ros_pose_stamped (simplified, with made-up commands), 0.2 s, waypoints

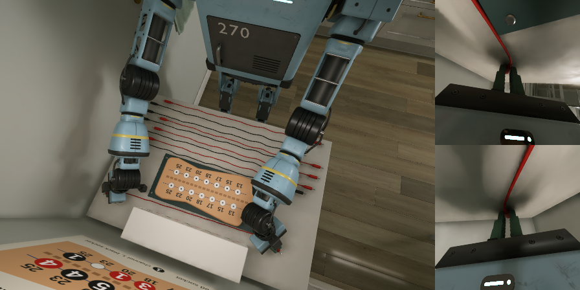R 635 -384 16, 33 -58 -74, 87 49 0, 11. L 619 274 16, 32 52 -79, -84 54 1, 11. Base. Camera 580 85 836, -30 -14 -94, -31 95 -5
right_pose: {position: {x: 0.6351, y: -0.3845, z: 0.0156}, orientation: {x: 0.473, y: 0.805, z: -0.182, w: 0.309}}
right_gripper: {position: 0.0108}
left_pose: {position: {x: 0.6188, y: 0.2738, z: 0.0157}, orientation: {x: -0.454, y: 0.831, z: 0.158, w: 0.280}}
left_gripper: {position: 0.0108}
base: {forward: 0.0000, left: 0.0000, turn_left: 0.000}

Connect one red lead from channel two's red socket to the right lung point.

right_pose: {position: {x: 0.6323, y: -0.3774, z: 0.0281}, orientation: {x: 0.477, y: 0.804, z: -0.172, w: 0.312}}
right_gripper: {position: 0.0003}
left_pose: {position: {x: 0.6165, y: 0.2710, z: 0.0247}, orientation: {x: -0.465, y: 0.825, z: 0.143, w: 0.288}}
left_gripper: {position: 0.0000}
